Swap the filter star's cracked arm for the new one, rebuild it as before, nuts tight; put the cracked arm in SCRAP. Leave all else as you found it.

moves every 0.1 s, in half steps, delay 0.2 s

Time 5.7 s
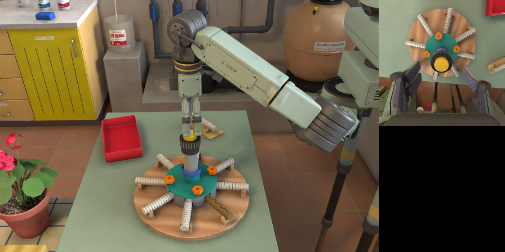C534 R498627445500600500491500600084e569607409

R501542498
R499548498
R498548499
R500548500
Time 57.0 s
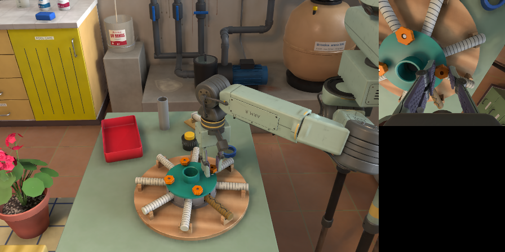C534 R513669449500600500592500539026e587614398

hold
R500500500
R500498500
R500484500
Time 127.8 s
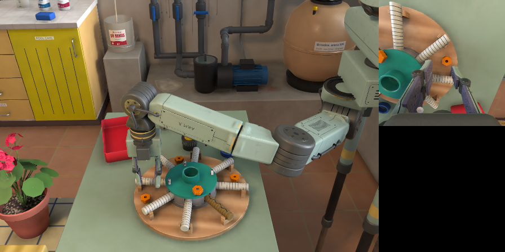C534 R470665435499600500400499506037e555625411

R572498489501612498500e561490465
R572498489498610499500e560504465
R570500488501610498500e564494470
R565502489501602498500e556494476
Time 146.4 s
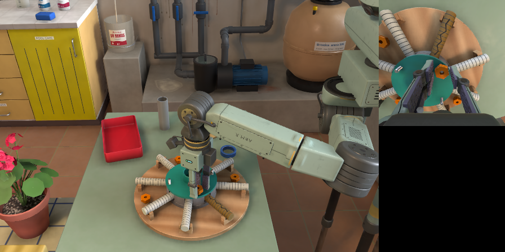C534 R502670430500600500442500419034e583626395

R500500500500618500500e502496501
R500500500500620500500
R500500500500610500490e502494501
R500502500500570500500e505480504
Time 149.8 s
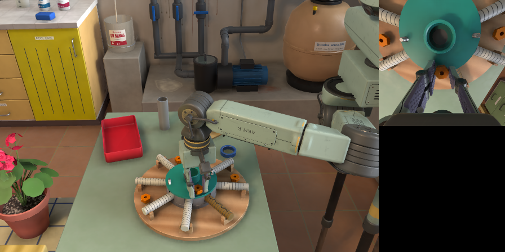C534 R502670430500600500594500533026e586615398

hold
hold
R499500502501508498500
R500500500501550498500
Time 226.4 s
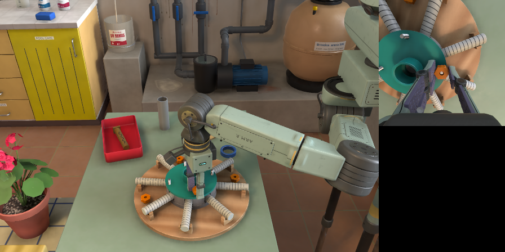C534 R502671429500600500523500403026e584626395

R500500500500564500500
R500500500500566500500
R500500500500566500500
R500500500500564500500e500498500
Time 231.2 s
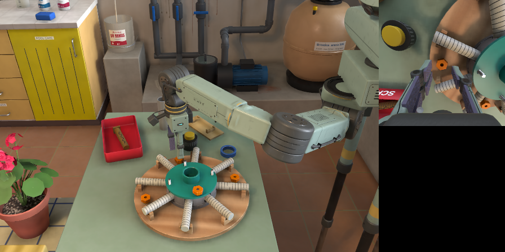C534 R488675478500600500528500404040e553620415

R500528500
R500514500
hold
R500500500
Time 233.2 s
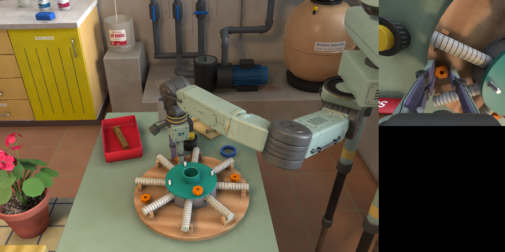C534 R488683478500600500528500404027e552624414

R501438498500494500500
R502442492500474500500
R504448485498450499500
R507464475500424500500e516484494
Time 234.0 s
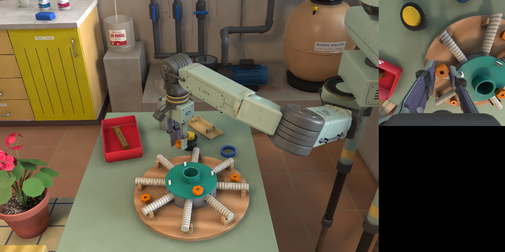C534 R489664473500600500575500434027e557614414

R510492463500390500500e525494484
R510496465500394500500e521500485
R509504469501406498500e522494487
R506518479501444498500e517496492
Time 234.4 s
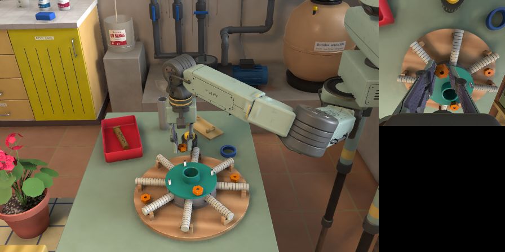C534 R492661465499600500599501511027e563612410

R503528488500478500500e508506492
R501522496
hold
hold
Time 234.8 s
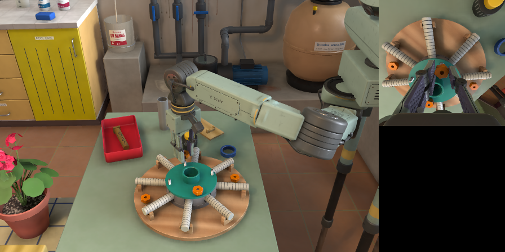C534 R493665460500600500584500554027e567613408

R500504500
R500508500
R500510500
R500508500
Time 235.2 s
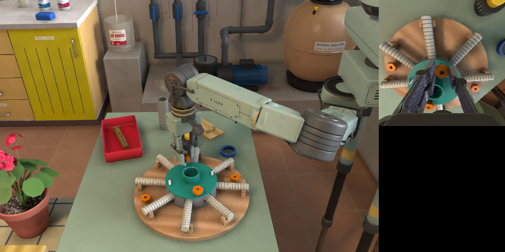C534 R493666460500600500584500554027e567613408

hold
hold
hold
R499510502
R499518502500508500500
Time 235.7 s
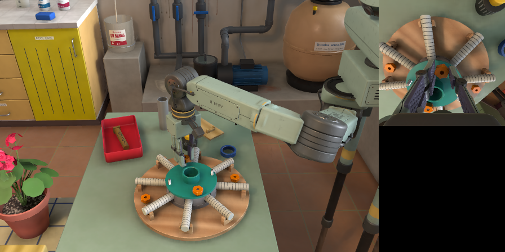C534 R493667460500600500584500554027e567614407

R500514500500548500500
R500504500500592500500
R500502500500616500500
R500502500500622500500
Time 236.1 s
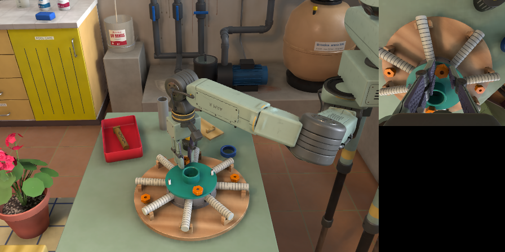C534 R493670460500600500591500541027e566616407

R500502500500620500500e485542494
R500502500500620500500
R500502500500618500500
R500502500500618500500e500500500
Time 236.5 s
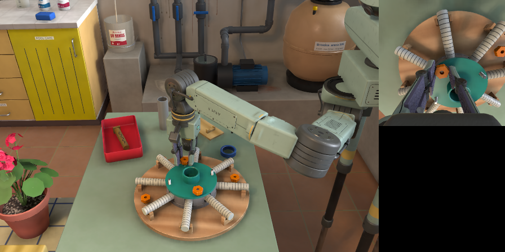C534 R493670460500600500590500455027e564623405

R500502500498618499500
R500502500498620499500e502494501
R500502500500618500500e502494501
R500502500500618500500
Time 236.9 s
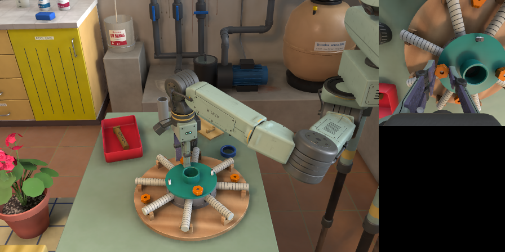C534 R493670460500600500522500402027e563626405

R500502500498620499500e500500500
R500502500498620499500e502494501
R500502500500618500500
R500502500500616500500e502500499
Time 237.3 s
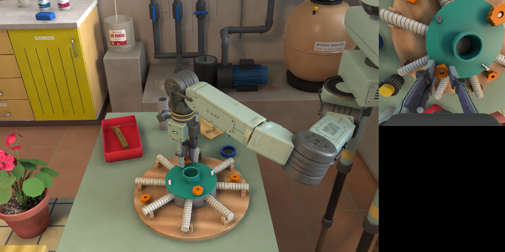C534 R493670460500600500437500422027e563626405

R500502500500618500500e502494501
R500502500499616502500
R500502500499620502500e502500499
R500502500498618499500
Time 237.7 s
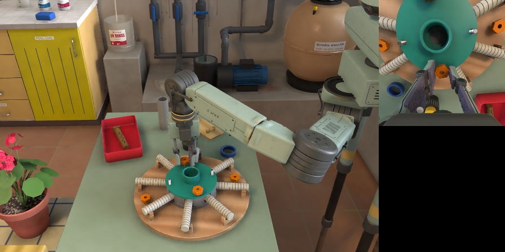C534 R493670460500600500400500499027e563626405

R500502500498620499500e500500500
R500502500500620500500e504492499
R500502500500618500500
R500502500500618500500
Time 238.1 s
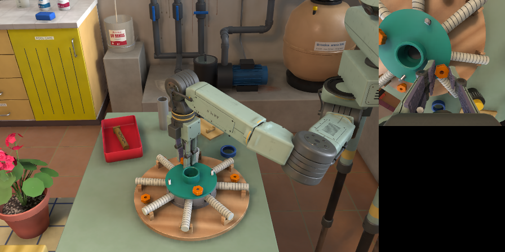C534 R493670460500600500437500577027e562626405

R500502500500616500500
R500502500500610500510
R500502500500572500507
hold
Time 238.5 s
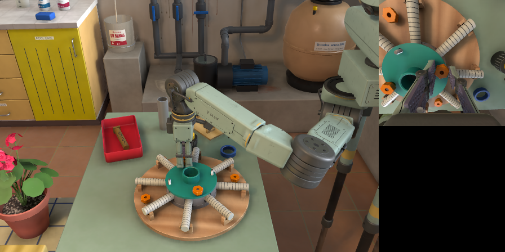C534 R493670460500600500519500598027e562629404

hold
R500500500500492500500
R500500500500450500500
R500500500500406500500
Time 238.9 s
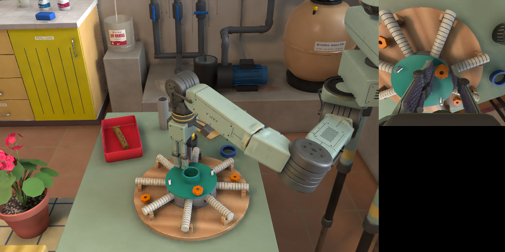C534 R493670460500600500549500587034e561632404

R500500500500384500500
R500500500500380500500e512464503
R500500500500380500500
R500498500500378500500
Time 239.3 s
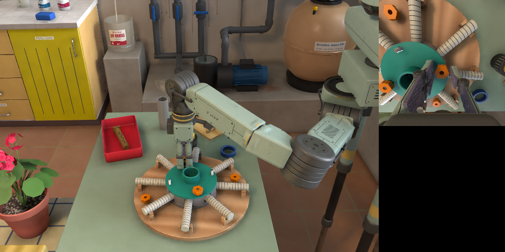C534 R493670460500600500493500600034e562628405

R500500500502378501500
R498500499502380501500
R500500500500382500500
R500498500500382500500e505484504
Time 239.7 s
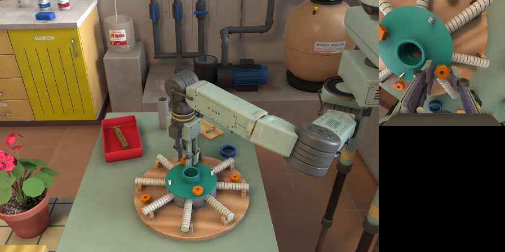C534 R493670460500600500417500556034e564620406

R501500498500380500500e504494501
R501500498500380500500e501502498
R500500500500380500500e501502498
R499500502499380502500e502496501
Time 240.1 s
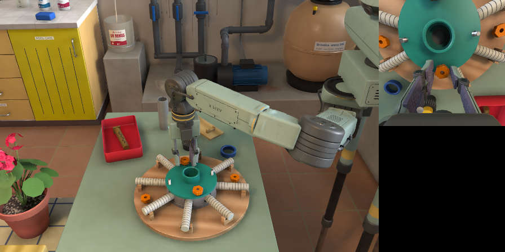C534 R493670460500600500405500470034e566616407

R500502500500382500500e500502500
R500500500500382500500e500500500
R500500500500380500500e499506498
R500500500500380500500
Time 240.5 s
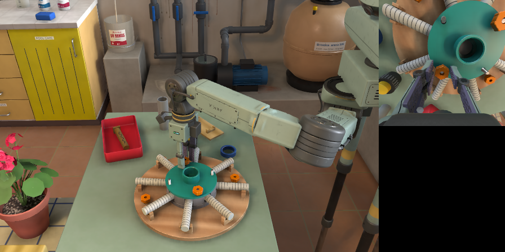C534 R493670460500600500464500407034e566616407

R500500500500380500500e498504499
R500498500500382500500
R500500500502382501500e501504498
R500500500499380502500e501502498
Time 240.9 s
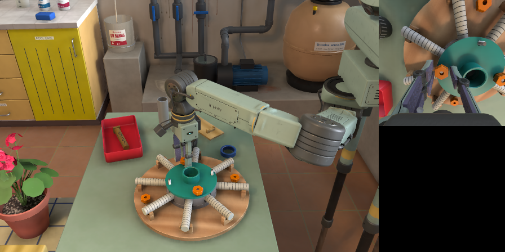C534 R493670460500600500551500414034e566616407

R500500500500382500500e496508499
R500500500500388500489e498504499
R498500499500430500500
R500500500500476500500
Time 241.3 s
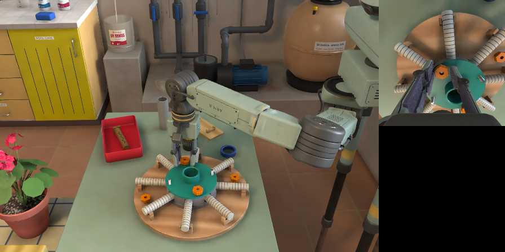C534 R493670460500600500599500485034e566617406

hold
hold
R500500500500500500500
hold
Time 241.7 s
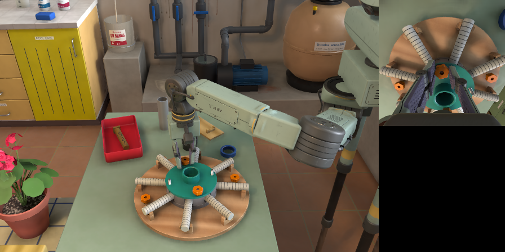C534 R493670460500600500599500517027e566617406

hold
R500500500500550500500
R500500500500600500500
R500500500500616500500
R500500500500618500500
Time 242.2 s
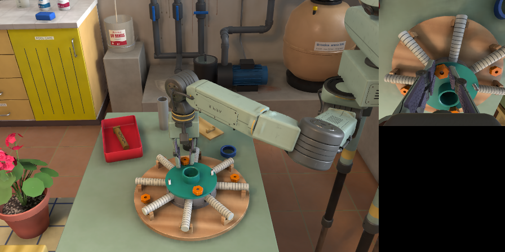C534 R493670460500600500600500491026e565618406

R500500500500618500500
R500500500500618500500
R500500500500618500500e498506499
R500500500498620499500
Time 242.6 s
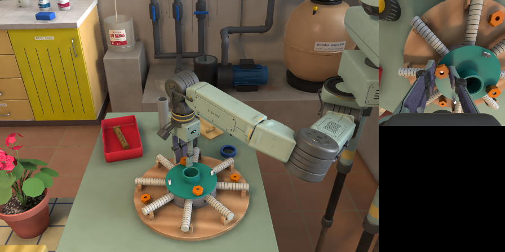C534 R493670460500600500556500417026e563624405

R500500500498620499500e498500501
R500500500500618500500e501490502
R500500500500618500500
R500500500498620499500e500502500
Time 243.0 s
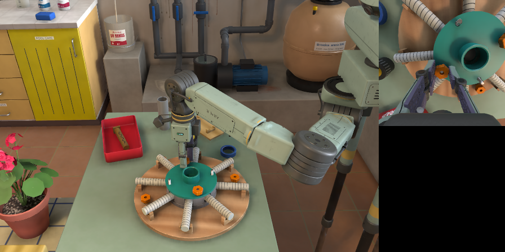C534 R493670460500600500470500405026e563626405

R500500500500620500500e502496501
R500500500500618500500
R500500500500620500500e500500500
R500500500500618500500e502494501
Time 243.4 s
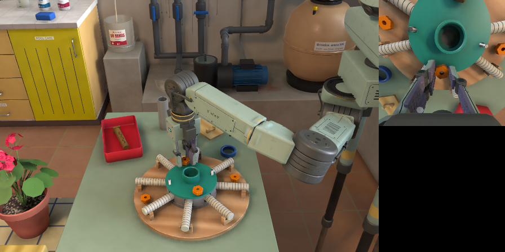C534 R493670460500600500406500465026e563626405

R500500500499620502500
R500500500500618500500e500498500
R500500500500620500500e502494501
R500500500499620502500e500500500
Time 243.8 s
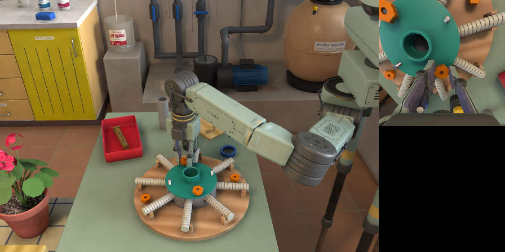C534 R493670460500600500414500551026e562627405

R500500500499622502500e502494501
R500500500500620500500
R500500500498620499500
R500500500500612500510
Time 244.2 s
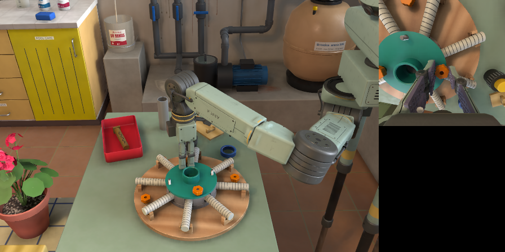C534 R493670460500600500486500599026e563626405

R500500500500568500507
R498500499499526502500
hold
R500502500500490500500
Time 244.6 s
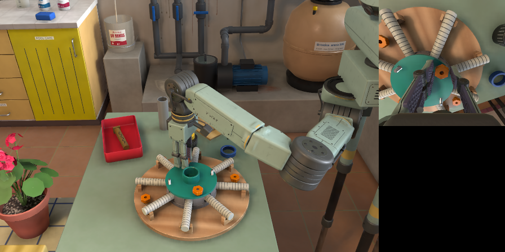C534 R493670460500600500549500587034e561630405

R502502501500448500500
R500500500500404500500
R500498500500386500500e509464505
R500498500500380500500
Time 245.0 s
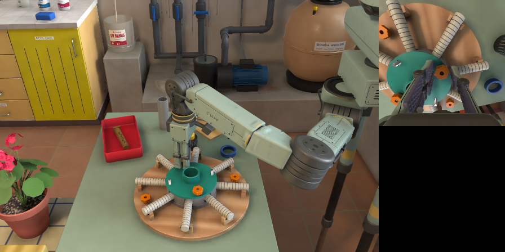C534 R493671460499600500525500597034e562629404

R500500500502382501500
R500500500502382501500
R500500500500382500500
R500500500500380500500
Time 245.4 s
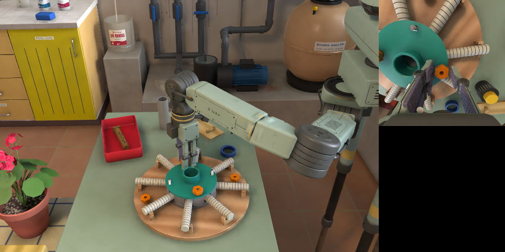C534 R493671460500600500441500581034e564622405

R500500500502380501500e506488502
R501500498502378501500e504494499
R501500498500382500500e501504498
R500500500500380500500e500500500
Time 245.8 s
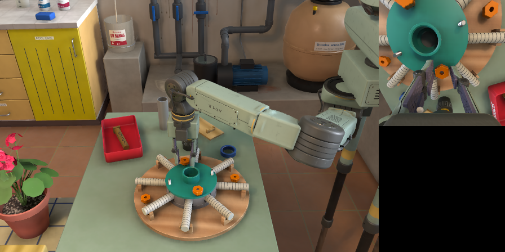C534 R493671460500600500400500504034e565617406

R499500502500380500500e500500500
R500500500500382500500e500500500
R500500500500382500500e501494502
R500500500500380500500e501502498
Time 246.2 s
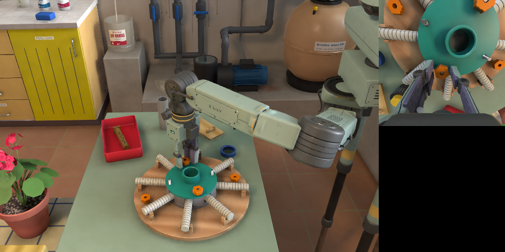C534 R493671460500600500435500424034e566617406

R500498500500382500500e501502498
R500500500500382500500e499508498
R500500500500380500500
R500500500500382500500e500502500
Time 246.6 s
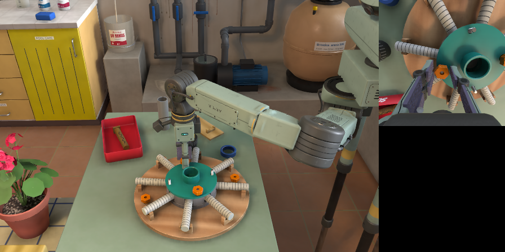C534 R493670460500600500520500402034e566617406

R500500500500382500500e501502498
R500500500500382500500e500500500
R500500500500382500500e500500500
R500500500500380500500
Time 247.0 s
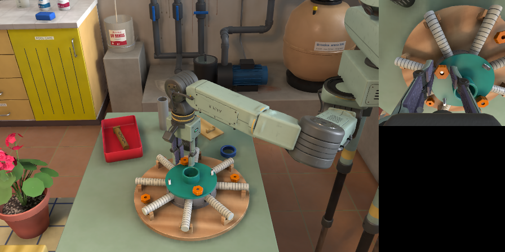C534 R493670460500600500589500454034e566617406

R500500500500382500500
R500500500500390500490e507478506
R500500500500432500500
R500500500500476500500
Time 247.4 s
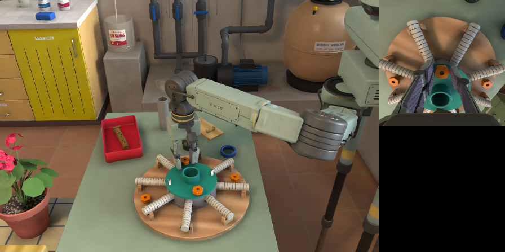C534 R493670460500600500591500540034e567613408

hold
Re499508498
R500500500500500500496
hold
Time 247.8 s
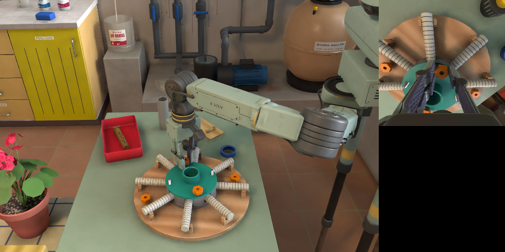C534 R493671460500600500581500558027e567612408

hold
R500500500500550500500
R500500500500600500500
R500500500500616500500
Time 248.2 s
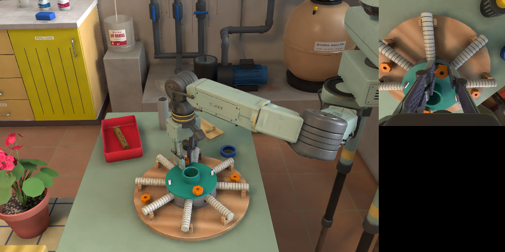C534 R493671460500600500584500554026e567613408

R500500500500620500500
R500500500500618500500
R500500500500618500500
R500500500500616500500e489536495
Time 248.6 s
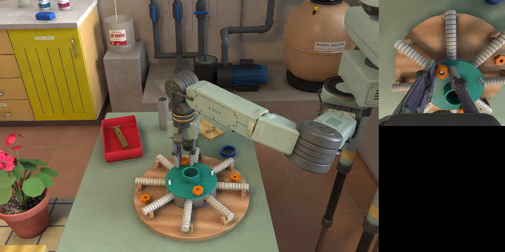C534 R493671460500600500595500469026e565619406

R500500500500618500500
R500500500500618500500e498500501
R500500500500618500500
R500500500500618500500
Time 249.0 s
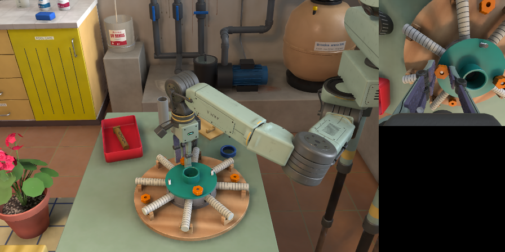C534 R493671460500600500535500406026e563627405

R500500500500622500500e502496501
R500500500500620500500
R500500500498620499500e502492501
R500500500498618499500e502492501
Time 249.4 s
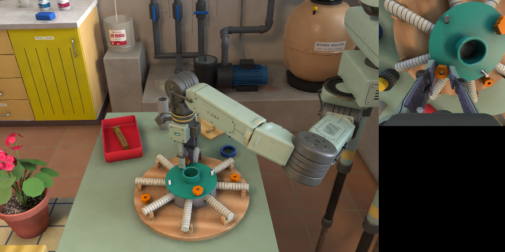C534 R493671460500600500449500414026e563627405

R500500500500618500500
R500500500500620500500e502500499
R500500500500620500500e502494501
R500500500500620500500
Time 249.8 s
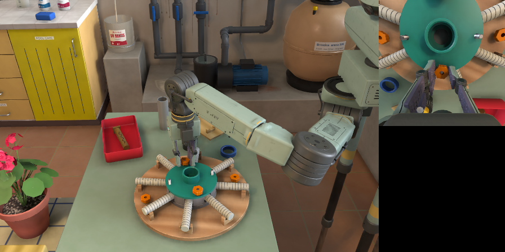C534 R493671460500600500401500486026e562627405

R500500500500620500500e502496501
R500500500500620500500
R501500498499616502500e498506499
R500500500499620502500e504492499
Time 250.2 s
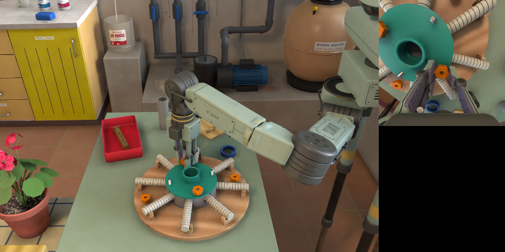C534 R493671460500600500428500569026e563626405

R500500500500622500500
R500500500500620500500e496514499
R500500500500610500510
R500500500500568500507
